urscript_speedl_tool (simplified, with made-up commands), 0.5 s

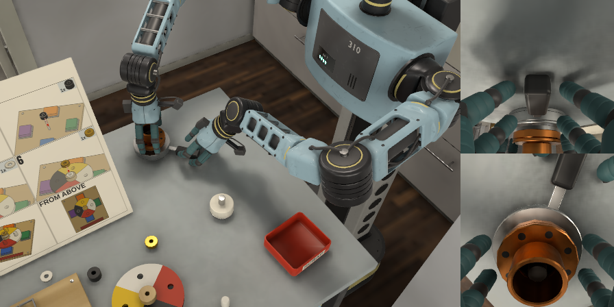R -191 899 806, 0 100 0, 5 0 -100, 81, tips 19 -49 131, 19 48 131, -19 48 131, -19 -48 131. L -86 918 775, -59 79 17, -28 0 -96, 39, tips 19 27 131, 19 -27 131, -19 -27 131, -19 27 131. Camera 945, 1 77 64, 100 -2 0

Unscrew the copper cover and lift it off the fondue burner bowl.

right: speedl(in_tool([-0.001, 0.001, 0.003, 0.00, 0.00, 0.00]), a=5)
right: rq_move(90)
right: set_thumb([0.000, 0.009, 0.001])
right: set_index([0.000, -0.009, 0.000])
right: set_middle([0.000, -0.009, 0.000])
right: set_ring([0.000, 0.009, 0.000])
left: speedl(in_tool([0.001, 0.001, 0.002, 0.00, 0.00, 0.00]), a=5)
left: rq_move(192)
left: set_thumb([0.000, -0.010, 0.001])
left: set_index([0.000, 0.010, 0.000])
left: set_middle([0.000, 0.010, 0.000])
left: set_ring([0.000, -0.010, 0.000])
